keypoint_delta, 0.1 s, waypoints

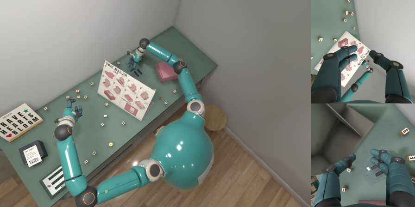R -47 1184 821, -39 88 -28, -16 23 96, 34, tips 0 -26 146, 12 25 146, -12 25 147. L -326 966 398, -6 57 82, -33 -79 52, 28, tips 0 23 146, 12 -22 147, -12 -22 147. Base. Camera 2133, 11 91 40, 99 -12 0

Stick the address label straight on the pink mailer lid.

R499501502502499494501501503t500500500i500501501m500500500 L500501502498497502501504497t500500500i500500500m500500500 B498503512
